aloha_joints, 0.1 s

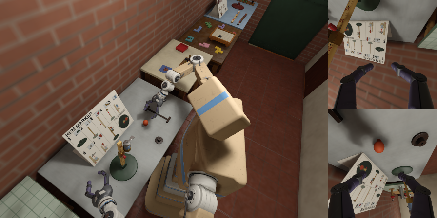R joints 75 73 -88 129 -42 -10 -2, 368 -239 159, 37 51 -78, -77 64 6, 75, tips 0 -46 146, 0 46 146. L joints 31 74 -30 121 -35 -6 9, 476 277 275, 69 -57 -45, 49 82 -28, 42, tips 0 29 146, 0 -29 146. Torso joints 504. Base. Camera 203 425 1121, 6 -60 -79, -96 -24 11
[0.548, 1.284, -0.517, 2.110, -0.603, -0.100, 0.151, 0.33, 0.000, 0.029, 0.146, 0.000, -0.029, 0.146, 1.313, 1.277, -1.541, 2.251, -0.741, -0.170, -0.034, 0.60, 0.000, -0.046, 0.146, 0.000, 0.046, 0.146, 0.504, 0.000, 0.000, 0.000]

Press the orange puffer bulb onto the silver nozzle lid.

[0.549, 1.283, -0.518, 2.109, -0.604, -0.101, 0.150, 0.34, 0.000, 0.029, 0.146, 0.000, -0.029, 0.146, 1.219, 1.278, -1.584, 2.202, -0.677, -0.241, -0.174, 0.59, 0.000, -0.046, 0.146, 0.000, 0.046, 0.146, 0.504, 0.000, 0.000, 0.000]
